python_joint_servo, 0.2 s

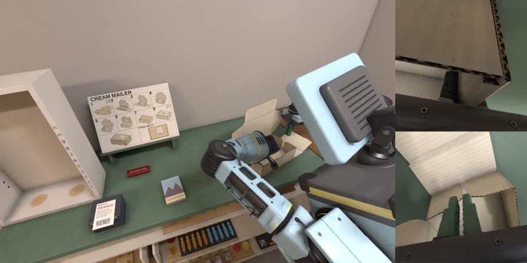R joints 129 45 -89 94 104 -89 -33, 543 -215 109, -3 17 -99, -99 11 5, 7. L joints 137 17 -113 108 69 -71 100, 538 49 27, 47 4 -88, -6 100 2, 10. Torso joints 344. Base. Camera 8 561 753, 74 -34 -58, -47 -88 -8
right.servo_j([2.254, 0.782, -1.560, 1.646, 1.807, -1.557, -0.579])
right.gripper.move(0.007)
left.servo_j([2.391, 0.297, -1.980, 1.887, 1.208, -1.247, 1.743])
left.gripper.move(0.010)
torso.move(0.344)
base.move(0.000, 0.000, 0.000)

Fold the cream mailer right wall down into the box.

right.servo_j([2.236, 0.843, -1.540, 1.622, 1.848, -1.548, -0.509])
right.gripper.move(0.000)
left.servo_j([2.390, 0.281, -1.992, 1.882, 1.194, -1.265, 1.760])
left.gripper.move(0.008)
